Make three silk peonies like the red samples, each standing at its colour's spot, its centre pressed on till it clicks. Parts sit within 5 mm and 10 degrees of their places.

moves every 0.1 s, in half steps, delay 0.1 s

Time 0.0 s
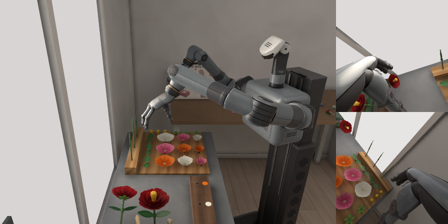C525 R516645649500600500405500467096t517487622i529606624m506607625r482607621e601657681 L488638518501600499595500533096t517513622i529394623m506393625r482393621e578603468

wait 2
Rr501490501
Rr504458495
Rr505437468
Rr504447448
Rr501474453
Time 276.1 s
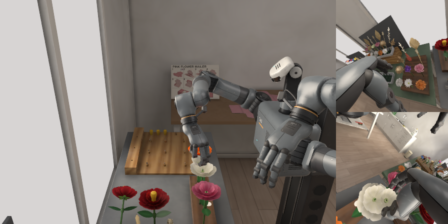C525 R530657479499600501538501407049t517513624i526578625m506579624r487540564e548614583 L568612399500600500580500560096t517513622i529394623m506393625r482393621e649626403

R519516511
R510512503
R502510496
R500508496
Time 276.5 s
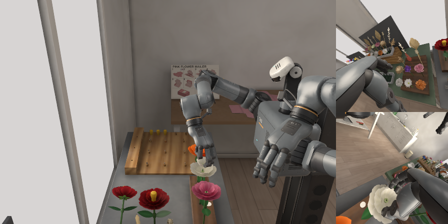C525 R535661481499600501538501407049t517513624i526578625m506579624r487540564e548615587 L568612399500600500580500560096t517513622i529394623m506393625r482393621e649626403

R500508496
R500506496e501494494
R499504497
R499504497
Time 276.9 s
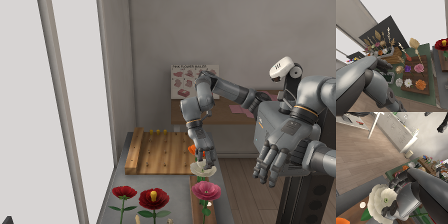C525 R534663480499600501538501407049t517513624i526578625m506579624r487540564e548615586 L568612399500600500580500560096t517513622i529394623m506393625r482393621e649626403

R499506497
R499506497
R499506497
R498506499
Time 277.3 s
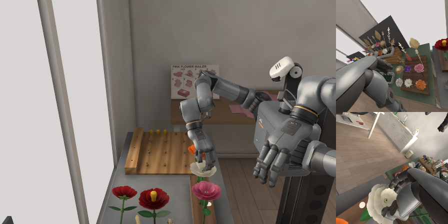C525 R534664479499600501538501408049t517513624i526578625m506579624r487540564e548615585 L568612399500600500580500560096t517513622i529394623m506393625r482393621e649626403

R498506499
hold
hold
hold
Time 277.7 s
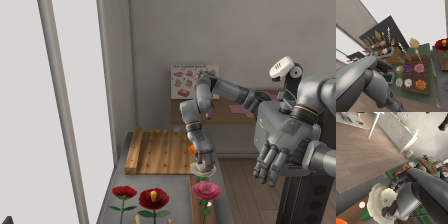C525 R534665479499600501538501408049t517513624i526578625m506579624r487540564e547615585 L568612399500600500580500560096t517513622i529394623m506393625r482393621e649626403

R500502504
R498504508t500502500m500499500
Rt500501500
Rt500499500i500501500m500501500
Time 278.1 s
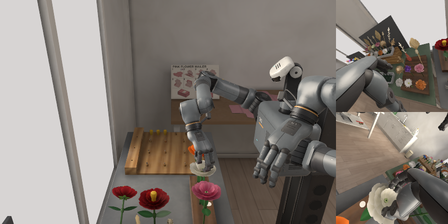C525 R534665480499600500538501407049t517513624i526578625m506579624r487540564e548616586 L568612399500600500580500560096t517513622i529394623m506393625r482393621e649626403

R500502500t500498500i500502500m500502500
R500500500t500497500i500503500m500503500
Rt500496500i500504500m500503500
Rt500494500i500505500m500504500
